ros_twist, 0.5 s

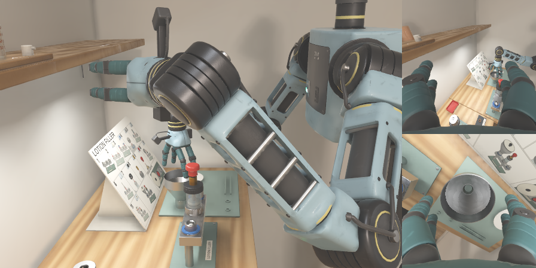R 488 -243 154, 0 -1 -100, 64 -77 1, 112, tips 18 -66 131, 19 66 131, -19 66 131, -19 -66 131. L 461 310 533, 48 -87 -10, -87 -48 -9, 112, tips 19 66 131, 19 -66 131, -19 -66 131, -19 66 131. Base. Camera 323 864 619, 8 -95 -30, -100 -7 -3

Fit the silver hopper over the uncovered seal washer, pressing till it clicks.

right_twist: {linear: {x: -0.003, y: 0.001, z: -0.061}, angular: {x: 0.00, y: 0.00, z: 0.00}}
right_gripper: {position: 0.112}
right_thumb: {thumb_x: 0.000, thumb_y: 0.000, thumb_z: 0.000}
right_index: {index_x: 0.000, index_y: 0.000, index_z: 0.000}
right_middle: {middle_x: 0.000, middle_y: 0.000, middle_z: 0.000}
right_ring: {ring_x: 0.000, ring_y: 0.000, ring_z: 0.000}
left_twist: {linear: {x: 0.000, y: 0.000, z: 0.000}, angular: {x: 0.00, y: 0.00, z: 0.00}}
left_gripper: {position: 0.112}
left_thumb: {thumb_x: 0.000, thumb_y: 0.000, thumb_z: 0.000}
left_index: {index_x: 0.000, index_y: 0.000, index_z: 0.000}
left_middle: {middle_x: 0.000, middle_y: 0.000, middle_z: 0.000}
left_ring: {ring_x: 0.000, ring_y: 0.000, ring_z: 0.000}
cmd_vel: {linear: {x: 0.000, y: 0.000}, angular: {z: 0.000}}
